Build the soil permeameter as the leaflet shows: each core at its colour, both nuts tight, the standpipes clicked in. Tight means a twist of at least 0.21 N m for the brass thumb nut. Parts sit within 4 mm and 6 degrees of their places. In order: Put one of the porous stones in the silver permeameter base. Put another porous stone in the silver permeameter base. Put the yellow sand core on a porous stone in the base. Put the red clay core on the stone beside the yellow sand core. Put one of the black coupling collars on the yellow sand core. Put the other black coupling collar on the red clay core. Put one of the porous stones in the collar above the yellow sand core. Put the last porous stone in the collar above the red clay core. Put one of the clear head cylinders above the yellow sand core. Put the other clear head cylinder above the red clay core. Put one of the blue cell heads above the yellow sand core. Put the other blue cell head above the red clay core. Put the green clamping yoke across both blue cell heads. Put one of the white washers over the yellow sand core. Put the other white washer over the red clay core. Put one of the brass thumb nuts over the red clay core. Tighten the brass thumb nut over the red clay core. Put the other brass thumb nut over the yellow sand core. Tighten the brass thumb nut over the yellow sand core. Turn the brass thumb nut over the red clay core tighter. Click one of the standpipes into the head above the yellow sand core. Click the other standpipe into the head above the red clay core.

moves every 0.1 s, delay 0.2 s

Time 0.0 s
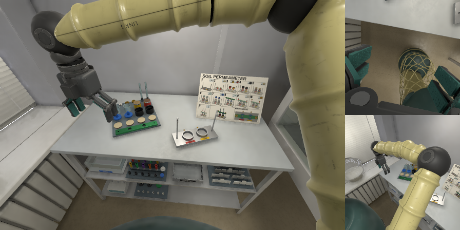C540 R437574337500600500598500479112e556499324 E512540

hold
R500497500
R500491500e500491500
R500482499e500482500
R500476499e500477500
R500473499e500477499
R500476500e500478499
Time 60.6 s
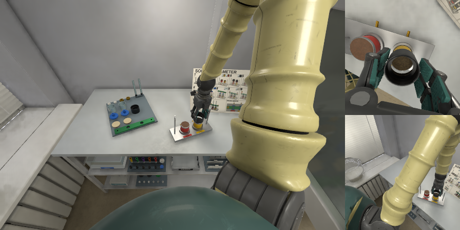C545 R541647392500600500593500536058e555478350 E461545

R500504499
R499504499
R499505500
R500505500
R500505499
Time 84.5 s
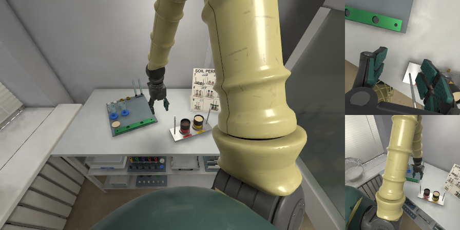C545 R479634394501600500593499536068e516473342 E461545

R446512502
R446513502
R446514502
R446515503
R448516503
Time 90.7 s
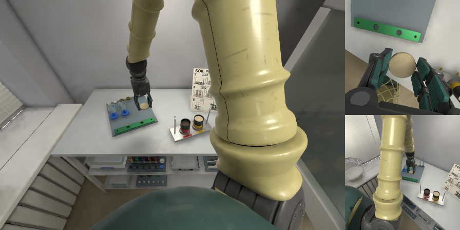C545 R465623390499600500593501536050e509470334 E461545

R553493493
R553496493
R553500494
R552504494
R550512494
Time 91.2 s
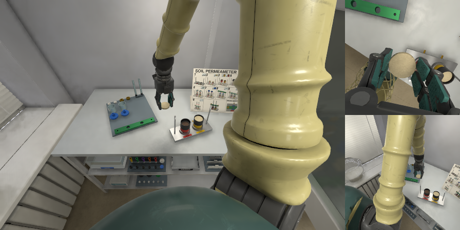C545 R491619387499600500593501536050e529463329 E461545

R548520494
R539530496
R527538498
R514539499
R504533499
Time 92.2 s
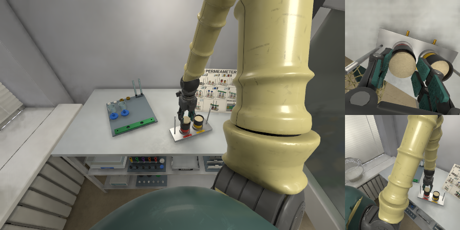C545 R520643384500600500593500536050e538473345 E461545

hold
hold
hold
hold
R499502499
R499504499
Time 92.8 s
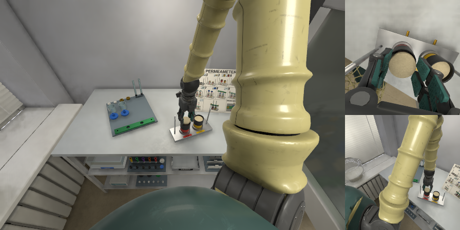C545 R520644384500600500593500536050e537473346 E461545

R499505500
R500505500
R500505500
R500504500
hold
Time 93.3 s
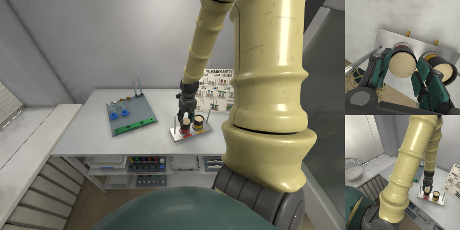C545 R520646384500600500593500536050e536475348 E461545

R500500499500500500514
R500500499500500500510
hold
hold
hold
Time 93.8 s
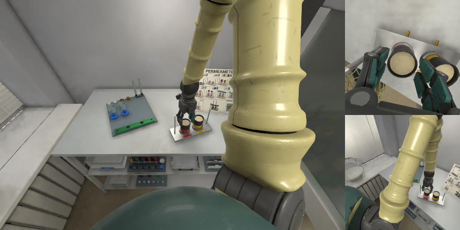C545 R520647384500600500593500536060e536476349 E461545

hold
R499492499
R499482500
R500468500e515481474
R500459499e520476466
R498459499e517478466
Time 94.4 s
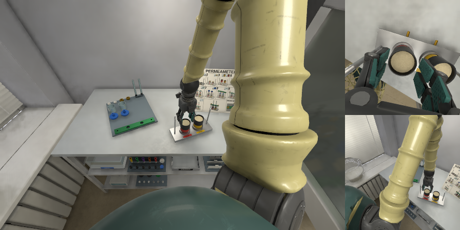C545 R520645384500600500593500536060e537473346 E461545

R494467502e510484473
R481476510e498492486
R467484517e486499499
R457494522e476506510
R451501524500500500504e470511516
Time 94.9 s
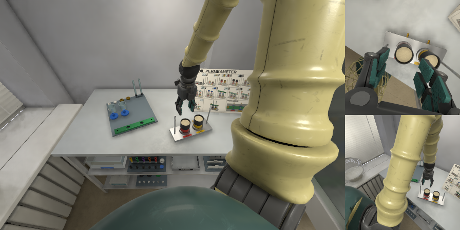C545 R516625386500600500593500536060e543464331 E461545

R450505524
R450507525
R451509525500500501497
R451511524
R452512524
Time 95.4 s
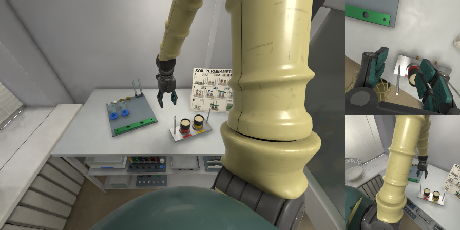C545 R491625398501600500593499536064e527469339 E461545

R451513525
R451514524
R452515524
R453515524
R452515524
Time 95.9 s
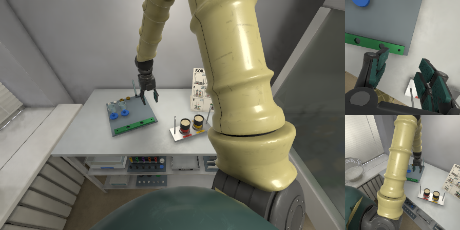C545 R464632412500600499593500536061e508481349 E461545

R452516524
R452517525
R453518525
R454518524
R454519523
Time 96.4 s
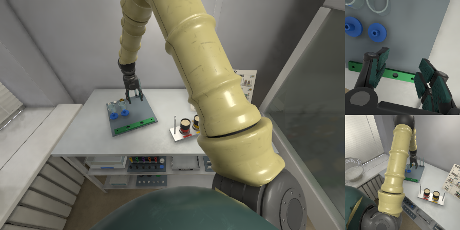C545 R438640425500600499593500536061e491498358 E461545

R456520522
R463519520
R471516516
R481512510
R490508506
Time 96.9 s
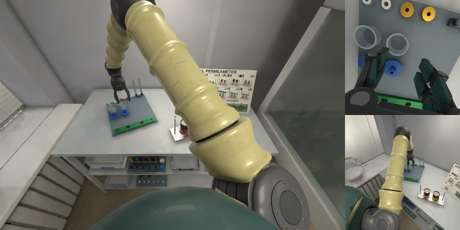C545 R414651437500600499593500536061e475519364 E461545

R496504502501500500500
hold
hold
hold
R501504501
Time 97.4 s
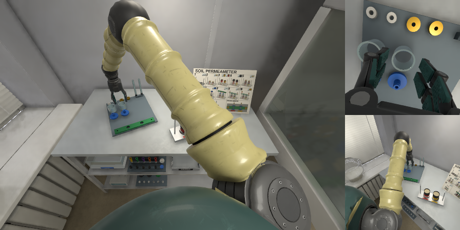C545 R408655439500600500593500536061e471526365 E461545

R501509501
R501516501
R501519501e500512506
R500518500e500512506
R500515499
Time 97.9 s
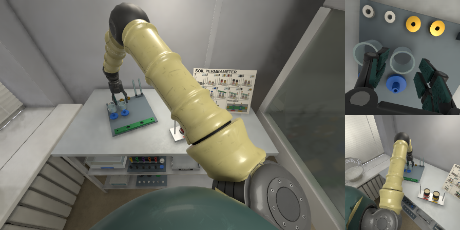C545 R409659440500600500593500536061e471529366 E461545

R500510499
R500505499
hold
hold
R500500500500500500460
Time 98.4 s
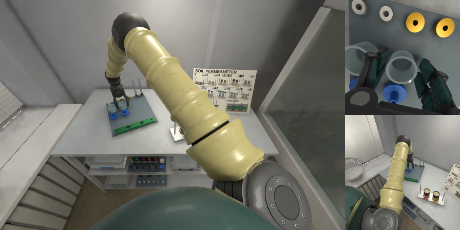C545 R409666440500600500593500536061e470534368 E461545

R500500500500500500460
R500500500500500500460
R500500500501500500460
R500500500501500500490
R500500499500500500490
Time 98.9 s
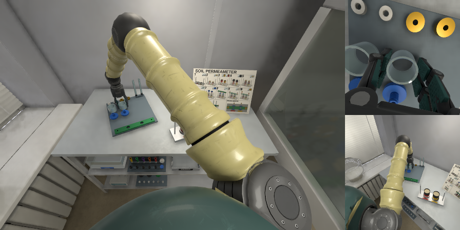C545 R409666440500600500593500536051e470534368 E461545

R500500499500500500490
hold
hold
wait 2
R500492500
R502484499
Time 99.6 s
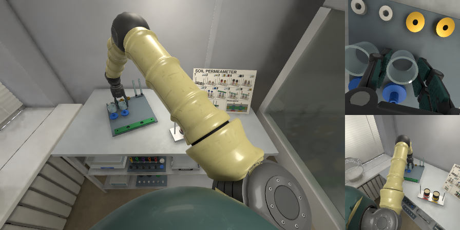C545 R409666440500600500593500536050e470533368 E461545

R514476494
R527472489
R539473485
R547477483499500500500
R551482482
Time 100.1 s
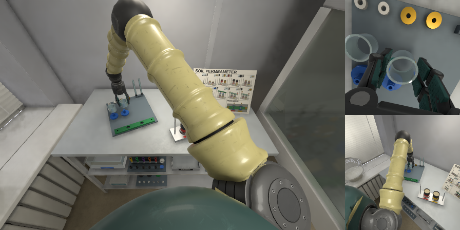C545 R415657438500600501593500536050e475523366 E461545

R552485481
R552487481
R552488481
R552490481
R553491481
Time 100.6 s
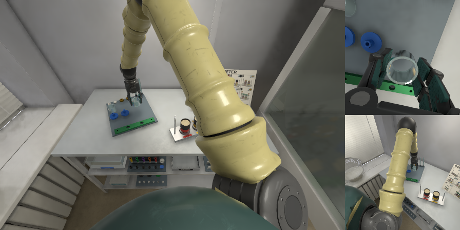C545 R442648428499600501593500536050e492502362 E461545

R553492480
R552492481
R552493481
R552494481
R553495481e536484492
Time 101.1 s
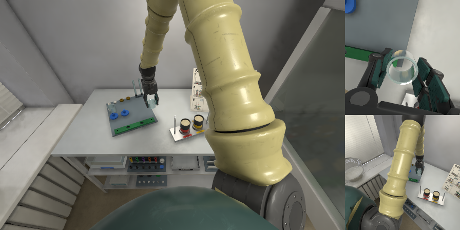C545 R470643418499600501593500536050e509488357 E461545

R553495481
R553495481
R552495481
R551497481
R552498481
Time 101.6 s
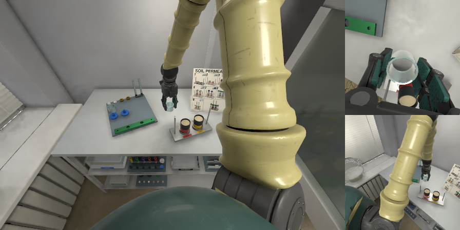C545 R499640407499600501593501536050e529479352 E461545

R553498481
R552499481
R545501483
R537502487
R526502491
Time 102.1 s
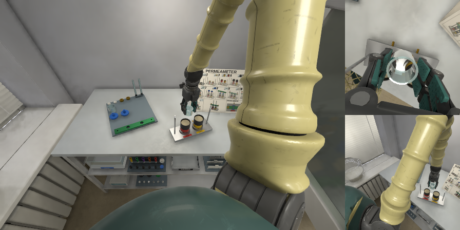C545 R528639397499600500593501536050e548474346 E461545

R517503494
R509503497
R503502499
hold
hold
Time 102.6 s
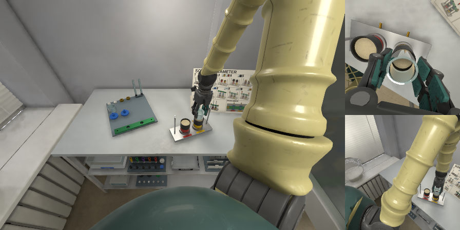C545 R541640392500600500593500536050e556473344 E461545

hold
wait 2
R500502500
R500504499
R500505499
R500504499
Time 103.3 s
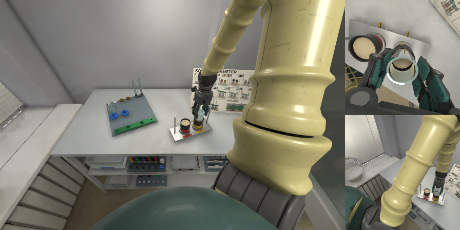C545 R541641392500600500593500536050e556474345 E461545

R500504499
R500505499
R500505500
R499504500
R499502500
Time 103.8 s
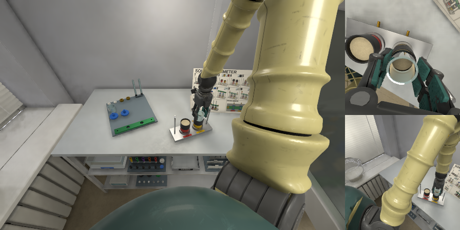C545 R541644392500600500593500536050e555475347 E461545

R500500499500500500515
R500500499500500500511
hold
hold
hold
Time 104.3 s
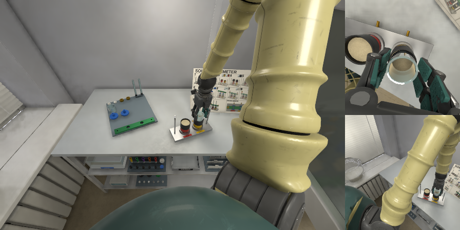C545 R541645392500600500593500536055e554476348 E461545

hold
R500492500
R499483500
R496476500
R490474501
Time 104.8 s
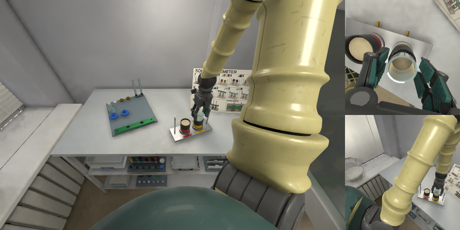C545 R541643392500600500593500536062e555475347 E461545

R475478506
R460484511e482495497
R450491514
R447496514500500500508
R446500514
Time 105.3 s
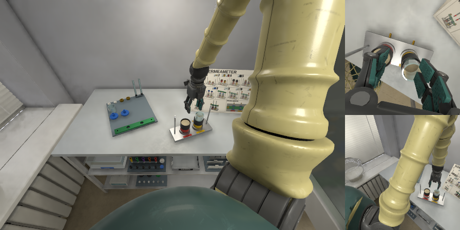C545 R528632395500600500593500536062e551470340 E461545

R446502514
R446504514
R446505514
R446505514
R445506515
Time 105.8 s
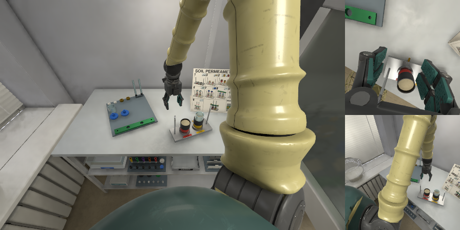C545 R499633403501600500593499536070e531473345 E461545

R446507514
R447507514
R447508515
R446508515
R446509514
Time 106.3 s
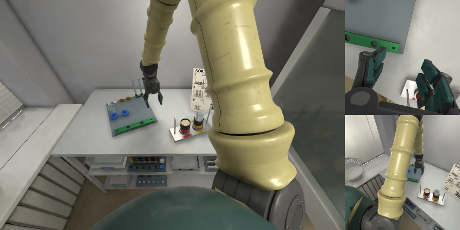C545 R472636410501600500593499536070e511481350 E461545

R447510514
R447510515
R446510515
R447511514
R447511514e472531508
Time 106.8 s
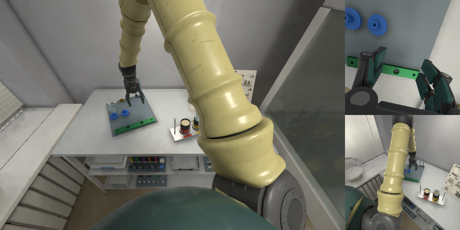C545 R440642419501600500593499536070e491494354 E461545

R448512515
R448513515
R448513514
R450514513
R458513512
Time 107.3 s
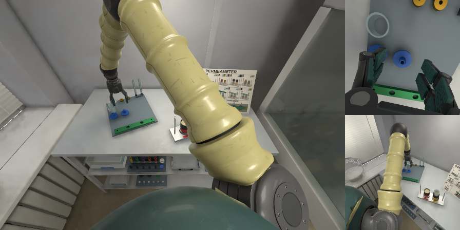C545 R411648427501600500593499536070e475511358 E461545

R466512510
R478510507
R489508503
R496503501
hold
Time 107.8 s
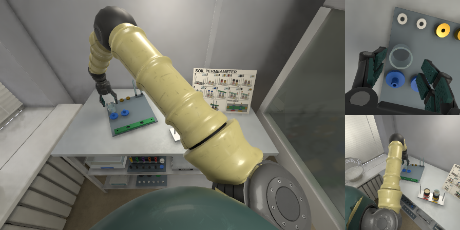C545 R393654432501600500593499536070e463529360 E461545

hold
R500500500
R500501500
R500504500
R500508500
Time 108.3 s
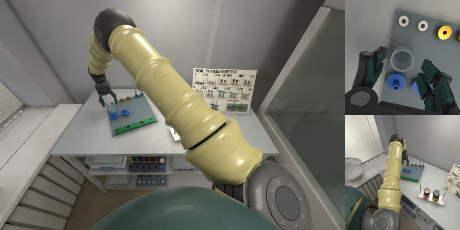C545 R392655432500600500593500536070e462530360 E461545

R500514500
R500519500
R500519500
R500515500
R500508500
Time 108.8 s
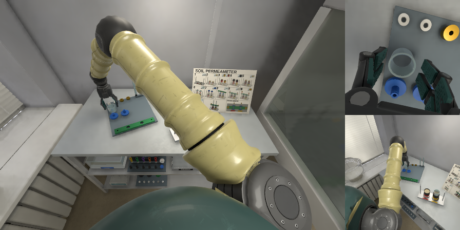C545 R392662432500600500593500536070e461534361 E461545

R500504499
R500502499
hold
R500500500500500500460
R500500500500500500460
